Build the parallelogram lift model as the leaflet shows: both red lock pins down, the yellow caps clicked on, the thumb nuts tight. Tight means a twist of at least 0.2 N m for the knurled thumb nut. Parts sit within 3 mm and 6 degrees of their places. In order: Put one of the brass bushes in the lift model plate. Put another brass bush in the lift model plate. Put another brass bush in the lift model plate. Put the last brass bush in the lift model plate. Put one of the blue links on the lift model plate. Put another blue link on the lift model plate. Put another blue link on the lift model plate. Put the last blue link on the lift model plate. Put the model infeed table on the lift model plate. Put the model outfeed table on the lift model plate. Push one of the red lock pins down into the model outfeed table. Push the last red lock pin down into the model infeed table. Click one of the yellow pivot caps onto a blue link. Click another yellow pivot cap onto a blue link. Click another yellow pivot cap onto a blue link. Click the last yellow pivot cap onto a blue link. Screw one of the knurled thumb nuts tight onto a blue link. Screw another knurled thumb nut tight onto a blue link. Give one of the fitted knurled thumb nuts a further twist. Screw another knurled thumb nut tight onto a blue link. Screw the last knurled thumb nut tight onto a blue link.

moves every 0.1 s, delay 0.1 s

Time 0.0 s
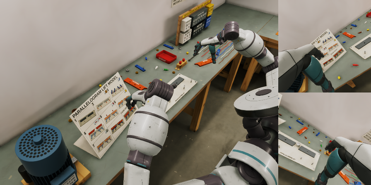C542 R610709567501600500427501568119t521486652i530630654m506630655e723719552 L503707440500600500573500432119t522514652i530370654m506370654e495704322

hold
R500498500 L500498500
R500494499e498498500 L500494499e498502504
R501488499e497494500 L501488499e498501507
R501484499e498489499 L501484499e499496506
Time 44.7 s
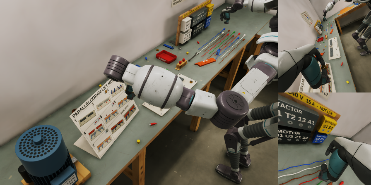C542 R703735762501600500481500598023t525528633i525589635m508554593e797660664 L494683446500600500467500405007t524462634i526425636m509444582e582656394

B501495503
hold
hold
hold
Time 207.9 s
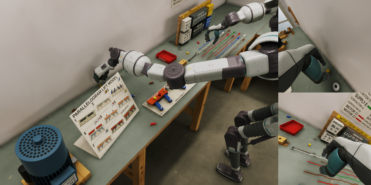C542 R651735672501600501438500579039t521528653i534587655m509588654e779662677 L430758565487597522583499556016t521468653i523416655m508446593e550694496

L499508499
L500505500
L500502500
hold
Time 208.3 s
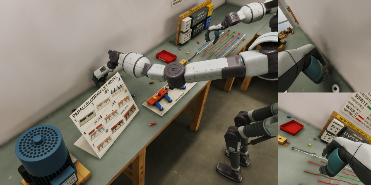C542 R651735672501600501438500579039t521528653i534587655m509588654e779662677 L429762565486597521582500557016t521468653i523416655m508446593e551695499

hold
hold
L500508499
L499515499
L499518499
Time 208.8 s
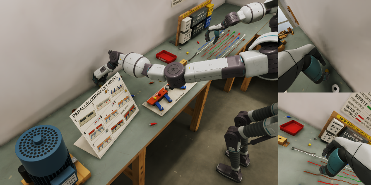C542 R651735672500600501438500579039t521528653i534587655m509588654e779662677 L429763565485597521582500557016t521468653i523416655m508446593e551695499

L499513500
L500510500
L500507500
hold
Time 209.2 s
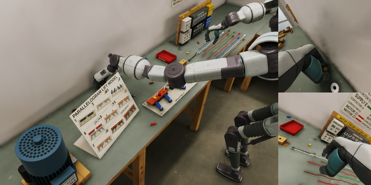C542 R651735672501600501438500579039t521528653i534587655m509588654e779662677 L428769565486597521583500556016t521468653i523416655m508446593e552698502

hold
Lt500498500i500502500
Lt500495500i501505500
Li501506500
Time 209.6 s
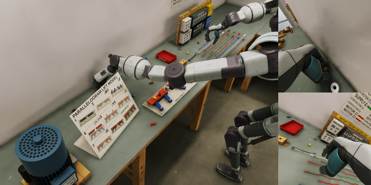C542 R651735672500600501438500579039t521528653i534587655m509588654e779662677 L429769565486597521583500556016t521467653i523417655m508446593e552698502

Lt500495500i501506500
Lt500496500i500505500
Lt500496500i500505500
Lt499495500i500506500
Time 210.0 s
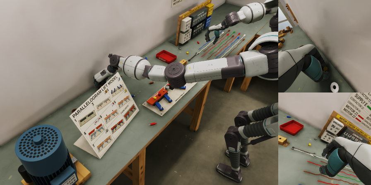C542 R651735672500600501438500579039t521528653i534587655m509588654e779662677 L429769565486597521583500556008t522464653i524424655m508446593e552698502

Lt500494500i501506500
Lt499496500i500502500
Lt500492498i501506498m500500499
Lt501485495i502513495m500501496
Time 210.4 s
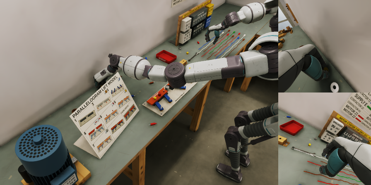C542 R651735672500600501438500579039t521528653i534587655m509588654e779662677 L429769565486597522583500556006t522463654i524427656m508446593e552698502

Lt501480493i503518493
Lm500500496
Li503517494m500500496
Lm500500496
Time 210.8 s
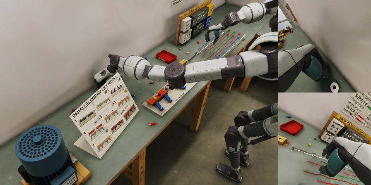C542 R651735672500600501438500579039t521528653i534587655m509588654e779662677 L429769565486597521583500556003t522461653i524429655m508446589e552698502

Lm500500496
hold
L500501499t502481495m500500496
L500494499
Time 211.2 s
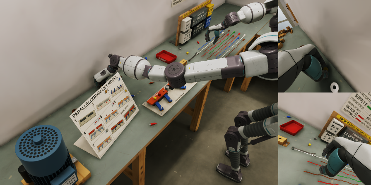C542 R651735672500600501438500579039t521528653i534587655m509588654e779662677 L429769565486597521583500556003t522461653i524429655m509446584e552698502

L501484499m500500496
L508470499t502487497i502513496m500499497e494490476
L517462497t501491498i501508498
L532464492i501510497m500498498
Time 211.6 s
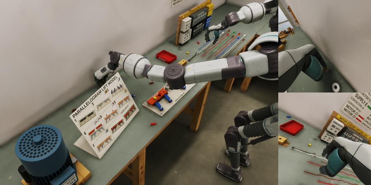C542 R650735672501600501438500579039t521528653i534587655m509588654e779662677 L431761565485597521582500557003t521461654i524428655m509445580e551696497

L545472489t502488497i502512496
L555483487t502486496i502514495e503501441
L560492486500500499500t503485496i503515495e505500446
L563499486t503483495i503517494e508501451
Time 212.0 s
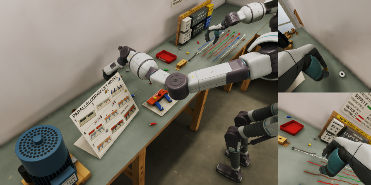C542 R651735672500600501438500579039t521528653i534587655m509588654e779662677 L450750560484596521582501557004t521461654i524428655m509444578e550695475

L562500486t503481494i503518493e509501456
L562501486e510500460
L563502486500501498500e510499463
L562501486499506498500e511496461
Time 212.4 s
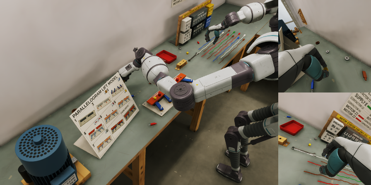C542 R651735672500600501438500579039t521528653i534587655m509588654e779662677 L475750554483596521582502557004t522460653i524428655m509444578e554696455

L562501485499512499500e513492458
L562501485499515499500e514488457
L562500485499515499500e515487459
L562501486499515499500e515487462
